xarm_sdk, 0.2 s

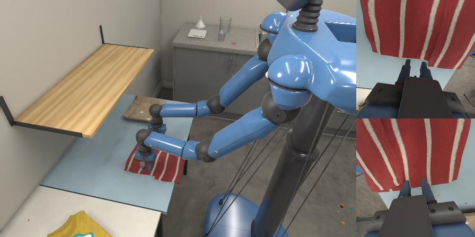R 586 -120 822, -2 0 -100, 100 0 -2, 30. L 586 90 822, -1 0 -100, -100 0 1, 28. Base. Camera 270 907 1851, 15 -77 -62, -98 -21 2
right.set_servo_cartesian([586.1, -120.0, 822.2, -178.8, -0.2, 89.9])
right.set_gripper_position(274)
left.set_servo_cartesian([586.2, 90.0, 822.5, 179.3, 0.1, -90.2])
left.set_gripper_position(255)
base.move(0.0, 0.0, 0.0)

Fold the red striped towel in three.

right.set_servo_cartesian([590.5, -120.6, 831.8, -179.9, -0.1, 89.9])
left.set_servo_cartesian([589.8, 89.9, 831.1, 179.9, 0.2, -90.2])
